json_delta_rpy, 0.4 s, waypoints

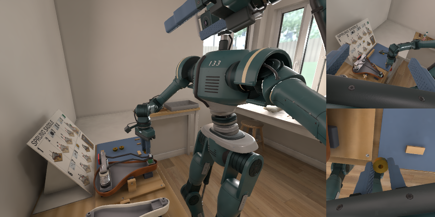R 364 -129 62, -1 1 -100, 34 -94 -1, 26. L 348 245 549, 37 -87 -32, -92 -38 -3, 110. Base. Camera 538 553 480, -36 -89 -28, -92 38 -2

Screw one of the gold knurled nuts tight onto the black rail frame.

{"right": {"position": {"x": 2.9, "y": 73.2, "z": 68.7}, "rotation": {"roll": -0.2, "pitch": -0.2, "yaw": 19.0}, "grip": 0.14}, "left": {"position": {"x": 0.2, "y": 0.4, "z": -0.2}}}
